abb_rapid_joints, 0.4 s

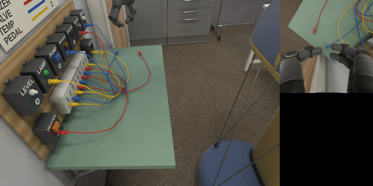R joints 120 59 -126 112 -76 4 96, 702 -460 1023, 9 -7 -99, 73 68 2, 21, tips 0 -23 158, 15 21 160, -15 21 160. Torso joints 730. Base. Camera 534 523 1410, 10 -73 -67, -99 -4 -9
MoveAbsJ [120.5,59.4,-125.6,112.2,-76.0,4.0,96.3], vmax, fine, tool0;
g_MoveTo 21.4;
Set_thumb [0.0,-22.7,158.3];
Set_index [15.2,21.3,159.6];
Set_middle [-15.2,21.1,159.8];
Set_torso [730.0];
Set_base [0.0,0.0,0.0];

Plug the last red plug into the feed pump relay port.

MoveAbsJ [116.3,63.0,-127.6,114.8,-74.7,-0.7,113.5], vmax, fine, tool0;
g_MoveTo 23.4;
Set_thumb [0.0,-24.6,158.3];
Set_index [15.2,23.4,159.5];
Set_middle [-15.2,23.1,159.8];
Set_torso [731.3];
Set_base [0.1,0.0,0.0];
